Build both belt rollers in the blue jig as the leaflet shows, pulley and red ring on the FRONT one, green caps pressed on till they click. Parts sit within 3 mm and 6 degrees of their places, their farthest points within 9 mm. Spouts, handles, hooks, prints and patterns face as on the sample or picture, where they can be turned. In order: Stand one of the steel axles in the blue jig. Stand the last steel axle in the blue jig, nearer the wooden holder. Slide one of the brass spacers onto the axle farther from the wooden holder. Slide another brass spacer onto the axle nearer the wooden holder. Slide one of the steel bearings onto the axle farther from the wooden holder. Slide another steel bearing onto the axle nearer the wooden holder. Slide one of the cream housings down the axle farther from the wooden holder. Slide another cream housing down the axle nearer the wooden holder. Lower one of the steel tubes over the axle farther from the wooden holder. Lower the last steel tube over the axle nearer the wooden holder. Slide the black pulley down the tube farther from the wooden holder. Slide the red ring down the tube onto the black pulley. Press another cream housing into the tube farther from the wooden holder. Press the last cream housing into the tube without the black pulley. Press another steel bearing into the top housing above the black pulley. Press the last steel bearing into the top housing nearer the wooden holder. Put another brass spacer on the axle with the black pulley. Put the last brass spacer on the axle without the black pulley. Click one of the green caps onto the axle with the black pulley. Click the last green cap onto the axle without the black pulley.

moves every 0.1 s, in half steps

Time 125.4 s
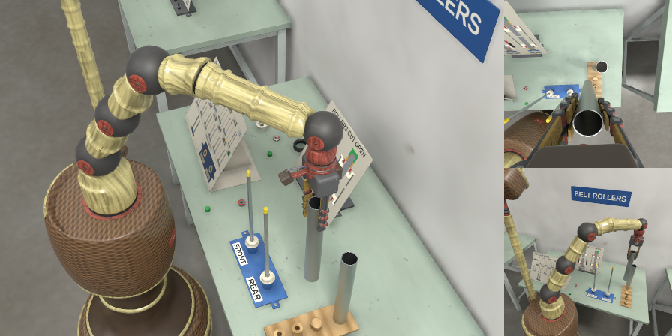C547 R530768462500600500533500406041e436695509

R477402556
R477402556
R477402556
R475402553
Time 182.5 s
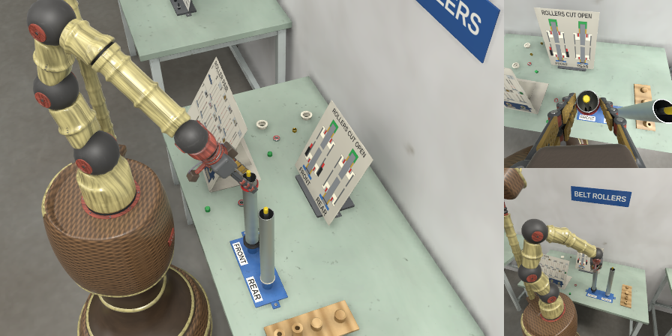C547 R487800517545586524548499412050e379681538

R498560501
R498584501
R496600499
R496610499
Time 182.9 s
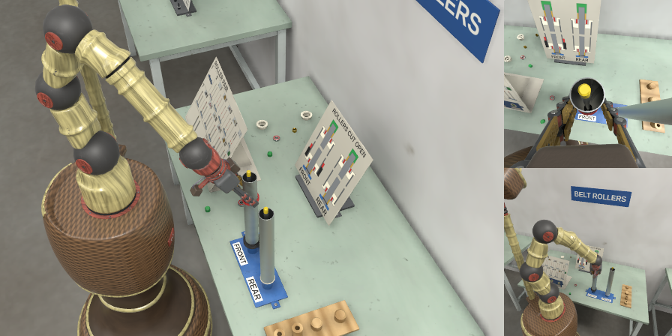C547 R487815517543587523548499413050e389683533

R496612501
R495612503
R496610501
R494610500
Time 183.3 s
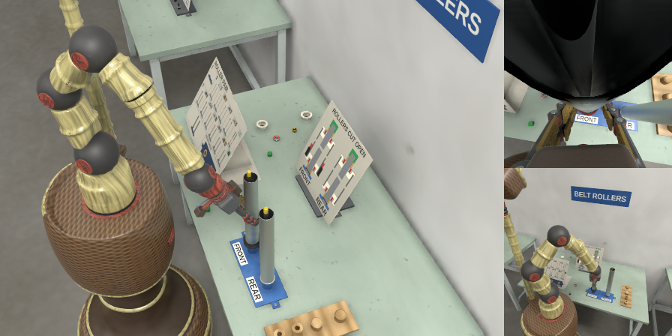C547 R488840517543587524549500413050e403693527

R494610500
R496600501e556564475
R496584501
R496562499
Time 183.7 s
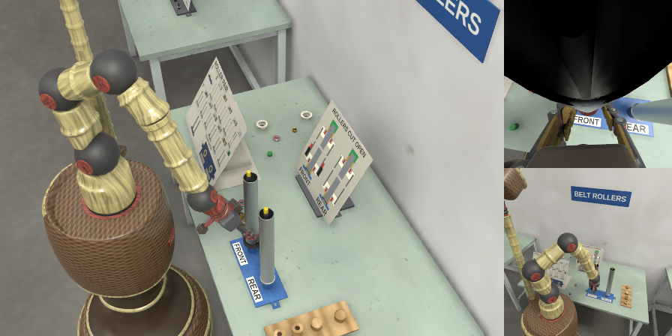C547 R487859517543587524549500413050e413705522

R496542499
R496530499
R498524499
R498516499
